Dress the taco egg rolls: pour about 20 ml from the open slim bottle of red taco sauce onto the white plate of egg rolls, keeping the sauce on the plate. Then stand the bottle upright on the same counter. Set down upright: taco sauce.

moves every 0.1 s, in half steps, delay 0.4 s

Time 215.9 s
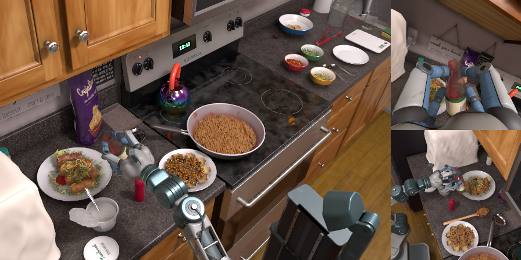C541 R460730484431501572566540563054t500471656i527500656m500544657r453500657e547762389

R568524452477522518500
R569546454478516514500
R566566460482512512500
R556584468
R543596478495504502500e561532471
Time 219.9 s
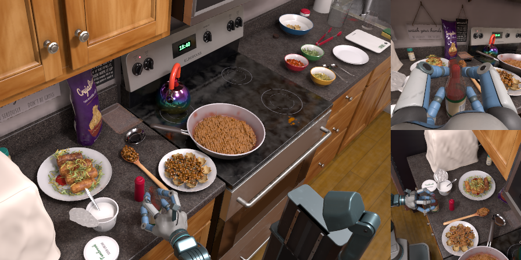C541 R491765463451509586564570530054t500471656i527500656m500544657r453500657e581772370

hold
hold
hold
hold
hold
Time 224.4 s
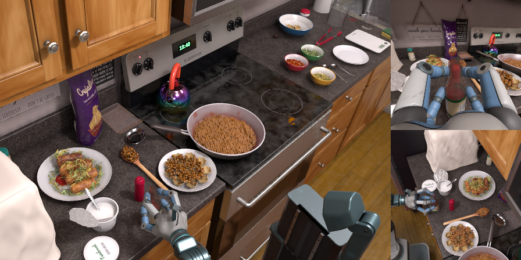C541 R491765463451509586564570530054t500471656i527500656m500544657r453500657e581772370

Rt500491500i508500500m500506500r494500500
Rt500474501i530500500m500520500r480500500
Rt500468500i538500499m500528499r472500499
Rt500480501i524500500m500517500r484500500
Rt500493500i509500500m500502500r498500500
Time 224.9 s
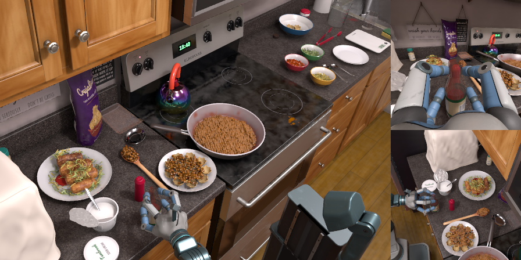C541 R491765463451508586564570530061t500468656i530500657m500547657r451500657e581772370

Rm500492501r508500501
Rt500501500i499500500m500492500r510500500
Ri499500500m500495500
Rr504500500
hold
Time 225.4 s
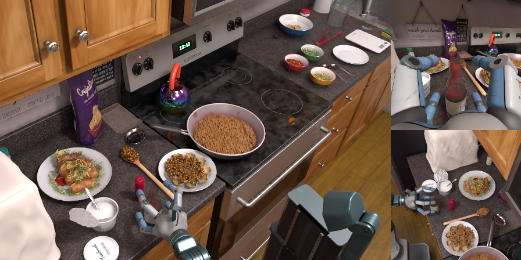C541 R491765463451509586565570530110t500438657i562500657m500567657r431500657e581772370

hold
R503498497
R506496492
R511492481
R516488474
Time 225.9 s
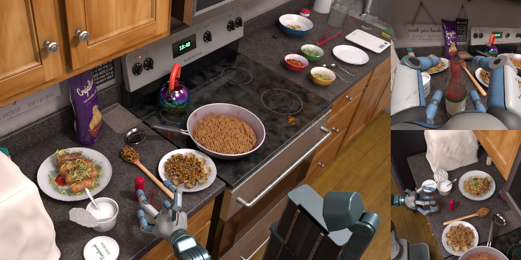C541 R491765463451509586565570530104t500439657i562500657m500562657r438500657e581772370

R523478464
R526468457
R528458451
R528450453
R523450460
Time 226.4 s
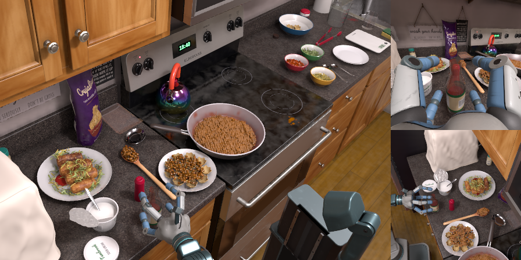C541 R495762458450509586564570530104t500439657i562500657m500562657r438500657e586771372

R517456468
R512466479
R508478488
R502490495
hold
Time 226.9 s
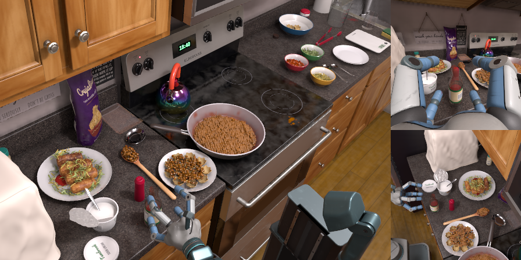C541 R501751447450509586564570530104t500439657i562500657m500562657r438500657e592765380

hold
hold
hold
hold
hold
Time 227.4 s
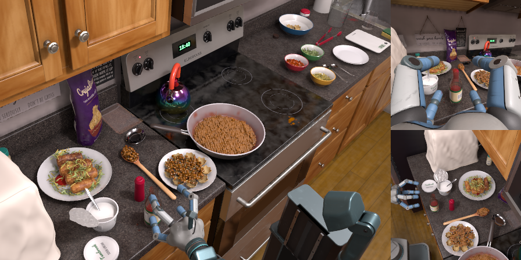C541 R502748445450509586564570530104t500439657i562500657m500562657r438500657e592764381

hold
hold
hold
hold
hold
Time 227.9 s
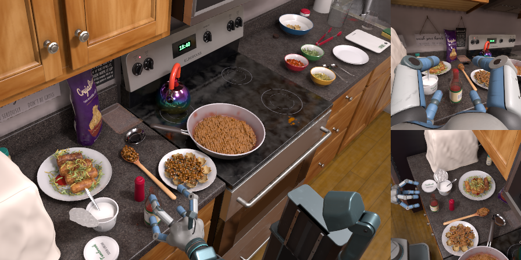C541 R502748445451509586565570530104t500439657i562500657m500562657r438500657e592764381

hold
hold
hold
hold
hold
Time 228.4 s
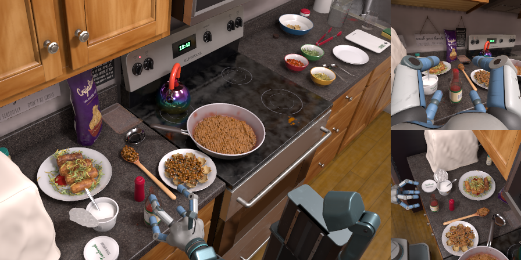C541 R502748445451509586564570530104t500439657i562500657m500562657r438500657e592764381

hold
hold
hold
hold
hold
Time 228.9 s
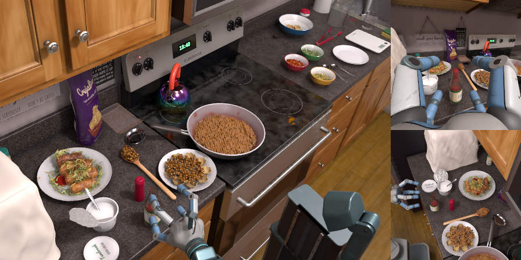C541 R502748445451509586564570530104t500439657i562500657m500562657r438500657e592764381

hold
hold
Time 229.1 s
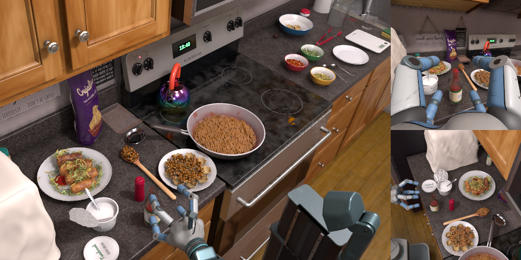C541 R502748445451509586564570530104t500439657i562500657m500562657r438500657e592764381

hold
hold
hold
hold
hold
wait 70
done
